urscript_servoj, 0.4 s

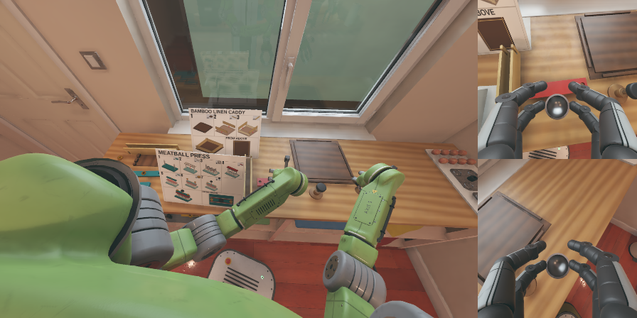R joints 14 -18 75 48 142 86 -93, 600 -380 974, 47 -33 -82, -58 -81 0, 32, tips 18 -24 146, 18 24 147, -18 26 146, -18 -25 147. L joints -38 -23 71 57 125 97 -72, 525 -17 952, 56 10 -82, 18 -98 1, 32, tips 18 24 147, 18 -24 146, -18 -27 147, -18 27 147. Torso joints 773. Base. Camera 101 26 1610, 55 22 -81, 37 -93 0
servoj([0.2411, -0.3173, 1.3160, 0.8305, 2.4837, 1.4964, -1.6220]) # right
rq_move(190) # right
set_thumb([0.018, -0.024, 0.146]) # right
set_index([0.018, 0.024, 0.147]) # right
set_middle([-0.018, 0.026, 0.146]) # right
set_ring([-0.018, -0.025, 0.147]) # right
servoj([-0.6694, -0.4077, 1.2318, 1.0027, 2.1805, 1.6931, -1.2499]) # left
rq_move(190) # left
set_thumb([0.018, 0.024, 0.147]) # left
set_index([0.018, -0.024, 0.146]) # left
set_middle([-0.018, -0.027, 0.147]) # left
set_ring([-0.018, 0.027, 0.147]) # left
set_torso([0.773])
set_base([0.000, 0.000, 0.0000])

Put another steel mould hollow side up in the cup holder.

servoj([0.2405, -0.3175, 1.3164, 0.8305, 2.4829, 1.4971, -1.6218]) # right
rq_move(189) # right
set_thumb([0.018, -0.025, 0.146]) # right
set_index([0.018, 0.025, 0.147]) # right
set_middle([-0.018, 0.006, 0.140]) # right
set_ring([-0.018, -0.005, 0.141]) # right
servoj([-0.5096, -0.3509, 1.3622, 0.9714, 2.1630, 1.8380, -1.4689]) # left
rq_move(189) # left
set_middle([-0.018, -0.021, 0.146]) # left
set_ring([-0.018, 0.020, 0.145]) # left
set_base([0.000, 0.000, 0.0002])
